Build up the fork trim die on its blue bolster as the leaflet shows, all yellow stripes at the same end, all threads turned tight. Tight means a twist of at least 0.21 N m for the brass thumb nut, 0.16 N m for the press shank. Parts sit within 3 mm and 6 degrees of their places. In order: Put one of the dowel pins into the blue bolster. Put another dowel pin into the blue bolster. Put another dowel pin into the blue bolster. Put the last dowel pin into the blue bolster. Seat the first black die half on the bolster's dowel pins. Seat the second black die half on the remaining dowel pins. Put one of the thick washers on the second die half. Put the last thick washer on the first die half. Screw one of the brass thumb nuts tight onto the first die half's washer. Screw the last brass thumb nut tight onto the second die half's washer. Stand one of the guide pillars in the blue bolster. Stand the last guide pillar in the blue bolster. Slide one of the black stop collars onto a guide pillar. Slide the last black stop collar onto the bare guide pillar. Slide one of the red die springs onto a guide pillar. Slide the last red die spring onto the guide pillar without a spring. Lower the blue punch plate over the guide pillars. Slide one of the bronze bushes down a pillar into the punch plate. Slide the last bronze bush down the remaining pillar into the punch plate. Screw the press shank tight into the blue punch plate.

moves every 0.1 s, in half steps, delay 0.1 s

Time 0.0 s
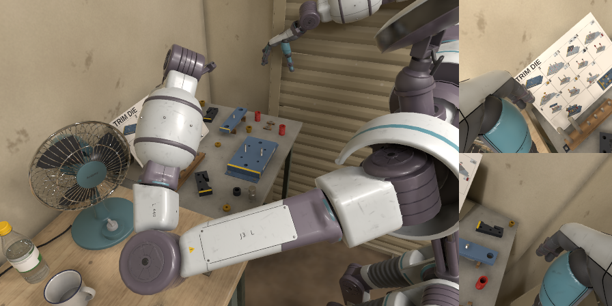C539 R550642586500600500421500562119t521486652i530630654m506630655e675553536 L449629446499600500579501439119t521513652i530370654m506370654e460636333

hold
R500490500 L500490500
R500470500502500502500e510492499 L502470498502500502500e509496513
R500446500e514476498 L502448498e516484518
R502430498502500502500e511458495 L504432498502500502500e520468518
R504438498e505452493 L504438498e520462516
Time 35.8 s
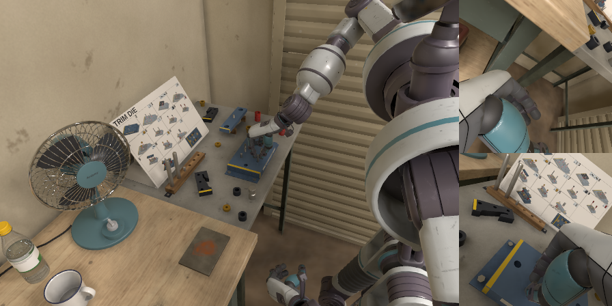C539 R521694488495600503406495535000t522545653i525570656m509555579e620577544 L541731383546540579584453475040t521473653i530412655m506412654e578661232

hold
hold
R500498500
R500496500
R500494500
R500494500
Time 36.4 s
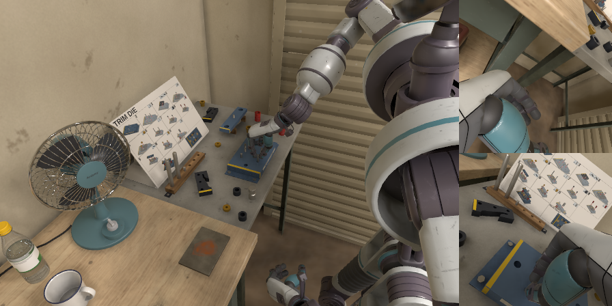C539 R521693488495600503406495535000t522545653i525570656m509555579e620577544 L541731383546540579584453475040t521473653i530412655m506412654e578661232

R500496500
hold
hold
R500500500500500504500
R502502500501500508500
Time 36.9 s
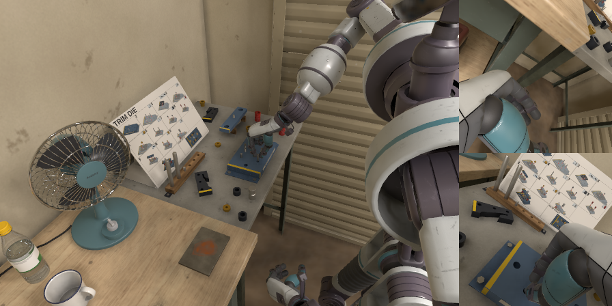C539 R521693488494600503407494535000t522545653i525570656m509555579e622578544 L541731383546540579584453475040t521473653i530412655m506412654e578661232

R504506500501500508500
R502506500502500504500e494498501
R500506500e482488502
R498504500e478484501
R498506500e480486502
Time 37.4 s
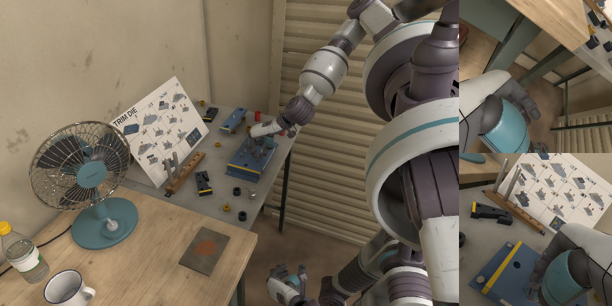C539 R521694488491600504407490535000t522545653i525570656m509555579e621578544 L541731383546540579584453475040t521473653i530412655m506412654e578661232

R500510500
R502512500
R500512500
R500510500
R500510500
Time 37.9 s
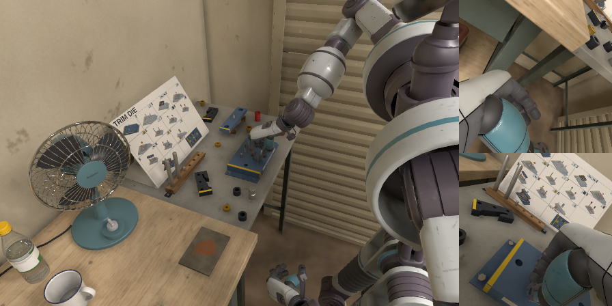C539 R521697488491600504407490535000t522545653i525570656m509555579e617577544 L541731383546540579584453475040t521473653i530412655m506412654e578661232

R500508500
hold
hold
hold
R500500500500496500500t502505499i501495498
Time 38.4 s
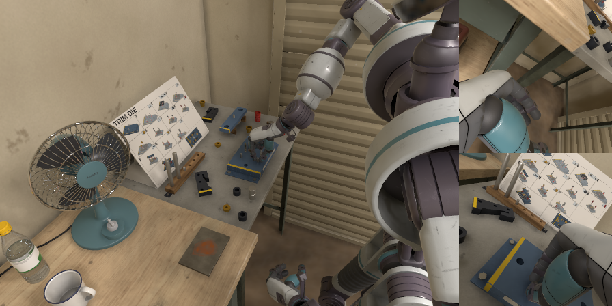C539 R521698488491600504407490535000t522545653i525570656m509555579e616577544 L541731383546540579584453475040t521473653i530412655m506412654e578661232

R500500500500494500500t499500500i500499500
R500500500500494500500t500499500i500501500
R500500500500494500500
R500500500500492500500t501499500i500501500
R500500500500492500500
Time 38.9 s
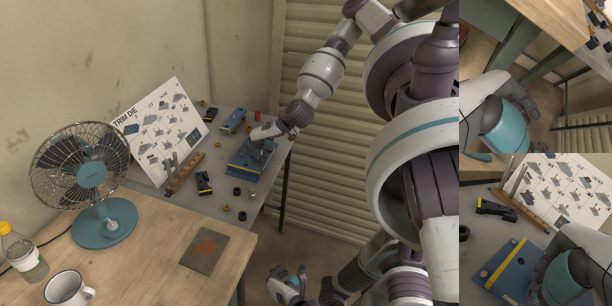C539 R521698488491600503405490529000t522543653i525572656m509555579e618577544 L541731383546540579584453475040t521473653i530412655m506412654e578661232

R500500500500492500500t500495500i499505500m500500501
R500498500500494500500t500492500i499508499m500499506
R500486500500496500500i499507499m500497506
R496474500t500497500m500499508
R484464498t500501500m500500504
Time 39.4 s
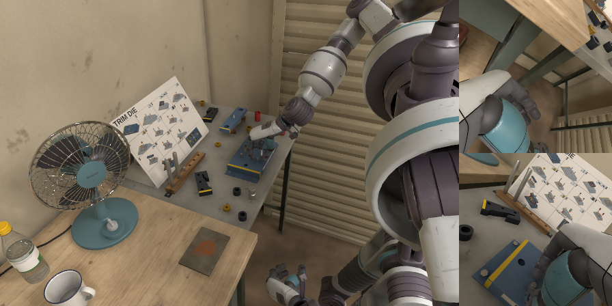C539 R521695488491600503404490525010t522536653i524579655m509553586e623577543 L541731383546540579584453475040t521473653i530412655m506412654e578660232

R466460498t500501500m500500503
R436468497500502498500m500500503
R410480494498504496500
R393490488498504496500m500500503
R389494487500506498500m499501502e346452478
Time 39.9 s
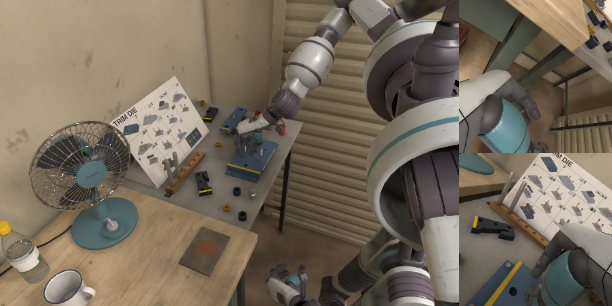C539 R504688487492600502404492527009t522537653i524580655m509553591e599566543 L541731383546540579584453475040t521473653i530412655m506412654e578661233

R389498487500506498500m499501502
R389500487500504498500
R389502489500504498500
R389504489500504498500
R389508489498504498500
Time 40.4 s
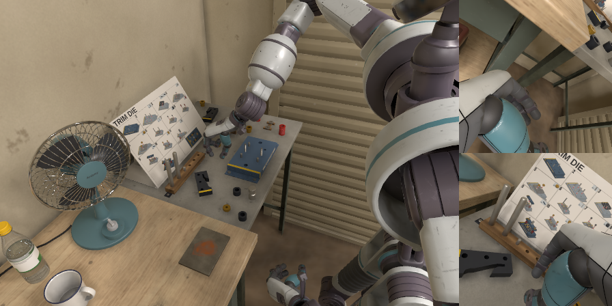C539 R475688484495600502405495531010t522537653i524580655m508554592e565558533 L541731383546540579584453475040t521473653i530412655m506412654e578661233

R392510489498504500500
R406510491500504500500e417498456
R422510493500504500500e430500460
R444508496
R466506498
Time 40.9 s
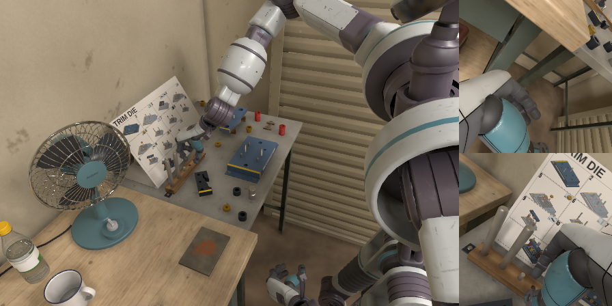C539 R452691481497600501406497534010t522537653i524580655m508554593e545557522 L541731383546540579584453475040t521473653i530412655m506412654e578661233

R486504500
hold
hold
hold
R495506495t500501500i500499500
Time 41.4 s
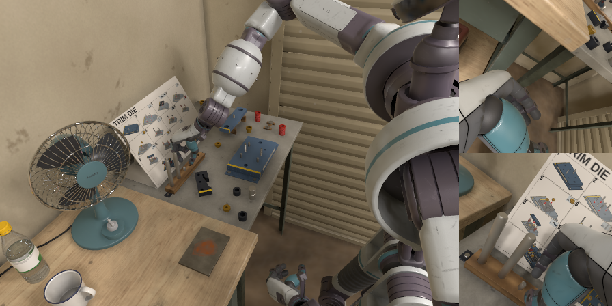C539 R450691481496600501406496534010t522537653i524580655m508554593e543558521 L541731383546540579584453475040t521473653i530412655m506412654e578661232

R489514491
R489526491t500505499i500495499m500500499
R493534493t500502500i500497500m500500501
R496532496500502500500t500502499i500497499m501500500
R498520500t500499501i500501501m500500501
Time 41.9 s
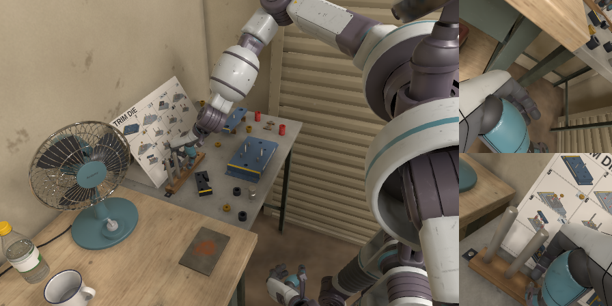C539 R448698479497600502406496535005t522540653i524576655m508554593e539563520 L541731383546540579584453475040t521473653i530412655m506412654e578661232

R500510500500500500500t500501500i500499500
Rt500504499i501496499m500500498
Rt499500500i499500500m500501500
Ri499502501
Rt500498501m500500501
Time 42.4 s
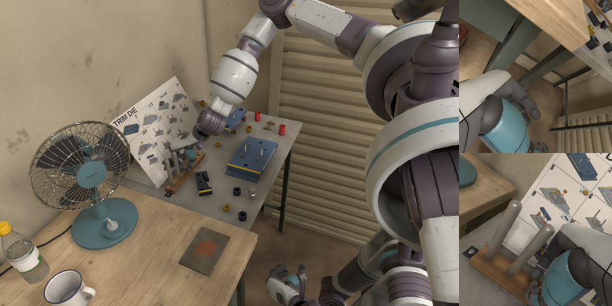C539 R448699479497600502406496535005t521540653i523577655m508555593e539564520 L541731383546540579584453475040t521473653i530412655m506412654e578661232

Ri500499500
Rt500504500i501495499
Rt500505500i501493500
Rt500505500
Rt500504500i501495500
Rt500501500i500497499
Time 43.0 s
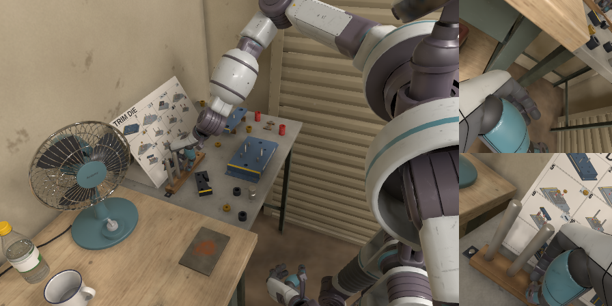C539 R448699479497600502406496535000t521544653i524572656m508554593e539564520 L541731383546540579584453475040t521473653i530412655m506412654e578661232

Rt500504499i501494498m500500499
Rt500508497i501491497m500499496
Rt501510497i502490497
R500490500t501509497m500500496
R502478500i502489497m500500496
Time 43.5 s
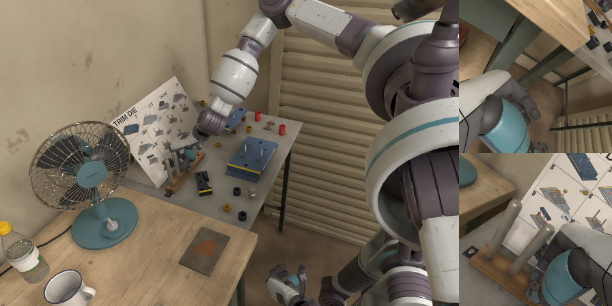C539 R448699479497600502406496535000t521545653i525570655m508554589e539564520 L541731383546540579584453475040t521473653i530412655m506412654e578661232

R512466503500502500500m500500496
R525462507500504500500m500500496
R550464516500508500500
R574468525500514498500t503510498i501491497m500500496e559474531
R593476531500518498500e570480536
